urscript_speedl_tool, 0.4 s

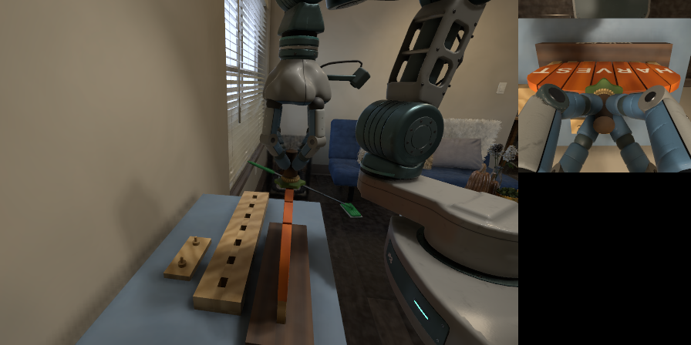R 59 126 421, 0 100 0, -80 0 -60, 13, tips 0 -16 156, 15 0 156, 0 15 156, -16 0 156. Base. Camera 405, 1 34 94, 100 -1 0

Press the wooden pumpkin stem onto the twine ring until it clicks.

speedl(in_tool([-0.001, 0.000, 0.012, 0.00, 0.00, 0.00]), a=5)
rq_move(255)
set_thumb([0.000, -0.038, 0.026])
set_index([0.060, 0.000, 0.049])
set_middle([0.000, 0.060, 0.048])
set_ring([-0.062, 0.000, 0.048])
set_base([0.000, 0.000, 0.000])
